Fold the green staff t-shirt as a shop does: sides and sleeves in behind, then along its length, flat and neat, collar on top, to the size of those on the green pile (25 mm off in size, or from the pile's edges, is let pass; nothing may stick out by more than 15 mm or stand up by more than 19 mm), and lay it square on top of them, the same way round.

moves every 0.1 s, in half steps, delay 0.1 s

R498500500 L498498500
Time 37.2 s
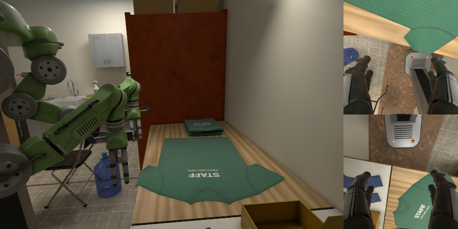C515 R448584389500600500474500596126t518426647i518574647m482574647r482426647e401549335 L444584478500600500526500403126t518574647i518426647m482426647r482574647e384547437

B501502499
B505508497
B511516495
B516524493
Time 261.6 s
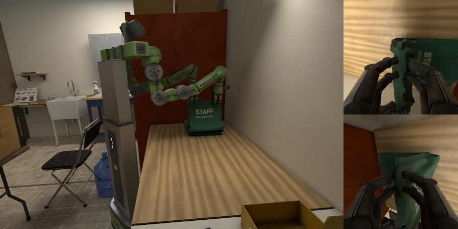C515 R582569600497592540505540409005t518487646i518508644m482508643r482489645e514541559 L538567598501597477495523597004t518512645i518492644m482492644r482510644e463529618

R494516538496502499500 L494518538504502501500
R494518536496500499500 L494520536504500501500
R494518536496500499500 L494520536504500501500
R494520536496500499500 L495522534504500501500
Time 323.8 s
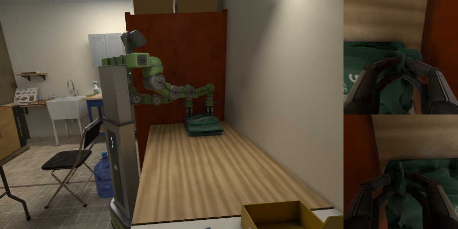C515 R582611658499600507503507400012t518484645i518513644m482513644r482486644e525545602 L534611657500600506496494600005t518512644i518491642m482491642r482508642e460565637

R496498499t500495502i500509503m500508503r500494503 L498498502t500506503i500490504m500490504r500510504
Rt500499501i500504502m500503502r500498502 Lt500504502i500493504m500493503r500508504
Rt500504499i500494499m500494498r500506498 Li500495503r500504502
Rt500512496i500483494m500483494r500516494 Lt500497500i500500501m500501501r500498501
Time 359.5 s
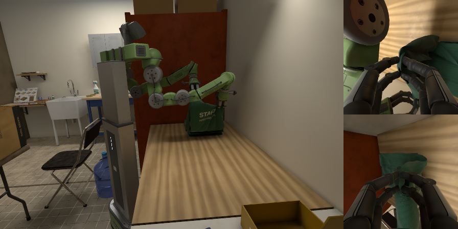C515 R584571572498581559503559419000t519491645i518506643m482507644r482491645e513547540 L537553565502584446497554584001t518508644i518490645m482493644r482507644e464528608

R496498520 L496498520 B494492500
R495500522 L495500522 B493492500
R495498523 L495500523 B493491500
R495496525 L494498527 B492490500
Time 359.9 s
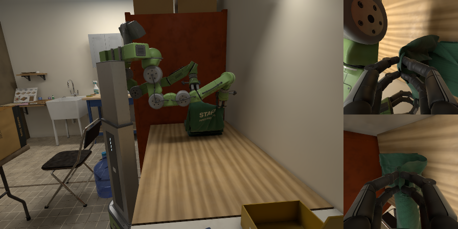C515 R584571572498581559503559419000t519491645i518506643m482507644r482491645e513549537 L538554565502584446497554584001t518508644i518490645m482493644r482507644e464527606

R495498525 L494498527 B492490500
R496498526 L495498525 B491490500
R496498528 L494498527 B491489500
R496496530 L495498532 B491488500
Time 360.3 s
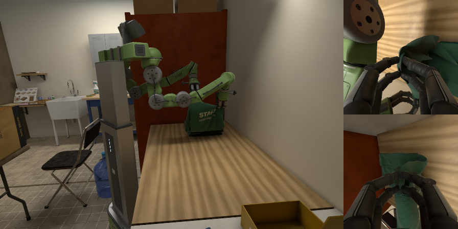C515 R584571572498581559503559419000t519491645i518506643m482507644r482491645e514550534 L537553565502584446497554584001t518508644i518490645m482493644r482507644e464527603

R494498529 L496500530 B491488500
R495498532 L496498530 B490488500
R495498534 L495498534 B490487500
R493496533 L493498533 B490487500
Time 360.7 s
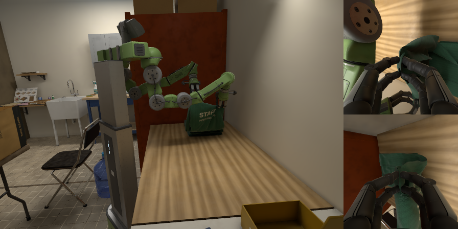C515 R584571573498581559503559419000t519491645i518506643m482507644r482491645e514551530 L538553565502584446497554584001t518508644i518490645m482493644r482507644e463526600

R493498533 L493500533 B490487500
R495498534 L494500536 B489487500
R494496536 L494498536 B489486500
R496498536 L494496536 B489486500
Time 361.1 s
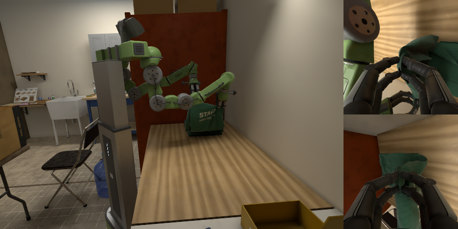C515 R584571573498581559503559419000t519491645i518506643m482507644r482491645e515552526 L537554565502584447497554584001t518508644i518490645m482493644r482507644e463526596

R494498536 L495498534 B489486500
R495498534 L496500536 B489486500
R494498536 L494498538 B488486500
R496496536 L494498538 B488486500
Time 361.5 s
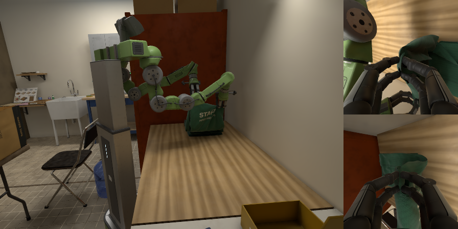C515 R584571573498581559503559419000t519491645i518506643m482507644r482491645e516552522 L538554565502584446497554584001t518508644i518490645m482493644r482507644e463525592

R494496536 L492498535 B489486500
R494498536 L494498536 B489486500
R494498538e508508518 L496498536 B489486500
R494498536 L496498538 B489486500
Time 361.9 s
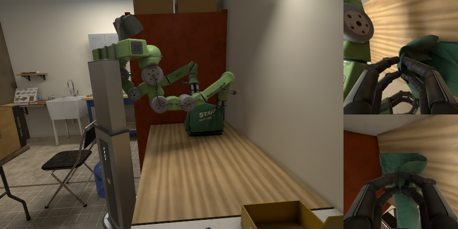C515 R584571573498581559503559419000t519491645i518506643m482507644r482491645e517553518 L537554565501584446497554584001t518508644i518490645m482493644r482507644e463523588

R494498536 L494498536 B489486500
R496496536 L494498536 B489486500
R493498533 L492498535 B489486500
R493496531 L493498533 B489487500
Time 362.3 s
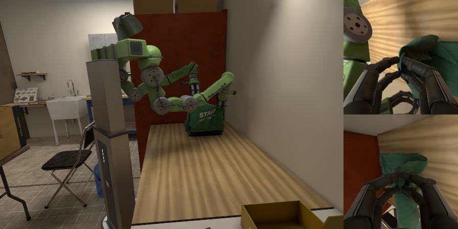C515 R584571573498581559503559419000t519491645i518506643m482507644r482491645e519553514 L538553565502584446497554584001t518508644i518490645m482493644r482507644e464522584

R495498534 L493500533 B489487500
R495498534 L495498534 B490487500
R495498532 L495498532 B490488500
R496498530 L496500530 B491488500
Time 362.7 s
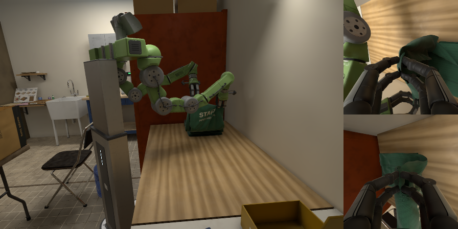C515 R584571573498581559503559419000t519491645i518506643m482507644r482491645e520554510 L537553565502584446497554584001t518508644i518490645m482493644r482507644e464521580

R496498530 L494498529 B491488500
R496496530e516520520 L494496529e504492509 B491489500
R496498526e516520520 L494498527 B491490500
R495496525e511510517 L494500527e504498509 B492490499
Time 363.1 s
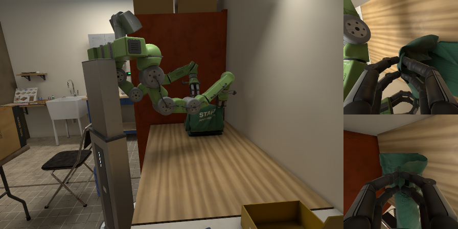C515 R584571573498581559503559419000t519491645i518506643m482507644r482491645e523557508 L537553565501584447497554584001t518508644i518490645m482493644r482507644e464519577

R493496525e507502516 L495498525e507498514 B492490500
R495498523e507500514 L495498523e506496510 B493490500
R495498522e504498509 L495500522e505500513 B493491500
R495498522e507500514 L495498522e506498510 B493492500
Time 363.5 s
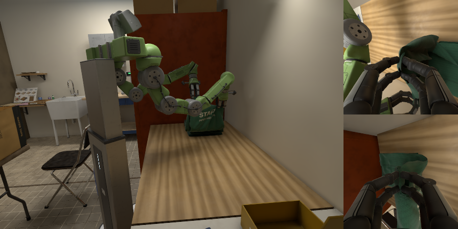C515 R584570573498581559503559419000t519491645i518506643m482507644r482491645e524557506 L537553565501584446497554584001t518508644i518490645m482493644r482507644e465519574

R496498520e507504514 L496498520e504498509 B494493500
R494496517e508502512 L494496519 B495493500
R497496516e506498510 L495498515e507496508 B495493500
R497500516e504500509 L495500513e505498507 B495494500
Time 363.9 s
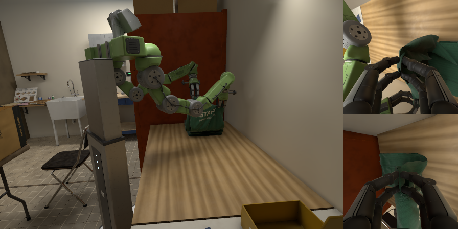C515 R584571573498581559503559419000t519491645i518506643m482507644r482491645e525558504 L537553565501584446497554584001t518508644i518490645m482493644r482507644e466518572

R496498511e505498507 L496498511e505500507 B496495500
R494498509e505500507 L496498511e505500507 B497496500
R496496509e505498507 L496498511e505498507 B497496500
R498498510 L494500509e505500507 B497497500
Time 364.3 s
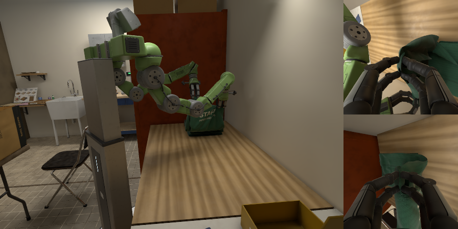C515 R584570573498581559503559419000t519491645i518506643m482507644r482491645e526558504 L538553565502585447497553584001t518508644i518490645m482493644r482507644e466518571

R497498505 L495498505 B498498500
R495498503 L495498503 B499498500
hold
hold
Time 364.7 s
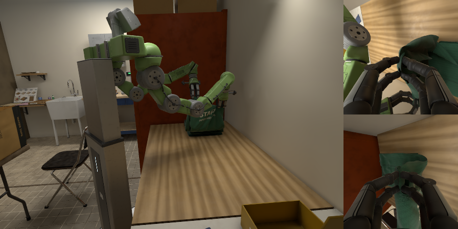C515 R584571573498581559503559419000t519491645i518506643m482507644r482491645e526558503 L537554565501584447497554584001t518508644i518490645m482493644r482507644e466518570

hold
hold
hold
hold
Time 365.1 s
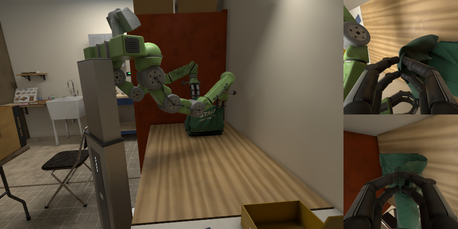C515 R584571573498581559503559419000t519491645i518506643m482507644r482491645e526558503 L538554565501584447497554584001t518508644i518490645m482493644r482507644e466518570

hold
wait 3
R497498497 L497498497
R497498493 L495498495
R499498487498500500500 L496498489
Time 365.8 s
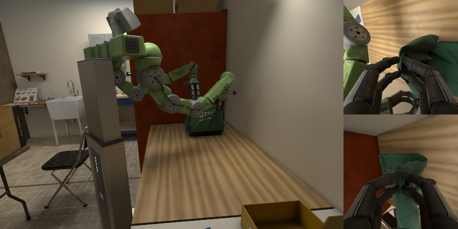C515 R584571572498581559503559419000t519491645i518506643m482507644r482491645e526558503 L538554565502585447497553584001t518508644i518490645m482493644r482507644e466518570

R498498483 L498500483502500500500e503512495
R499500477498500500500 L497500477e502514490
R498500471498500500500 L495502474502500500500
R499500465496500501500 L498500469502500498500
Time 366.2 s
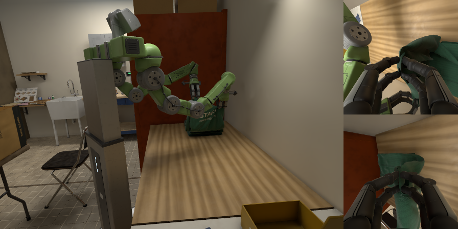C515 R584571568499582558503558418000t519491645i518506643m482507644r482491645e526559501 L538554561501585448497552585001t518508644i518490645m482493644r482507644e466520568

R498504463494500501500 L497504465502500498500
R499508459494500501500 L498506461504500501500
R499512457494500499500 L497508458504500501500
R499514455494498499500 L497512456504500499500
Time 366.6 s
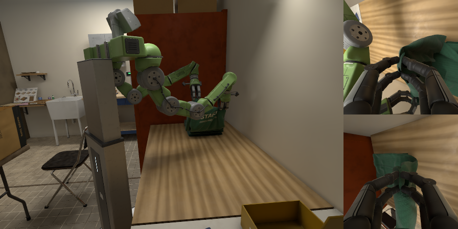C515 R585573559499584554503554416000t519491645i518506644m482507644r482491645e525561497 L538555553501587450497550587001t518508644i518490645m482493644r482507644e465523563

R501518455492498500500 L497514456504500499500
R500520461492500500500 L498516461504500499500
R499524465494500501500 L498520463504500501500
R498530471494500501500 L498528469
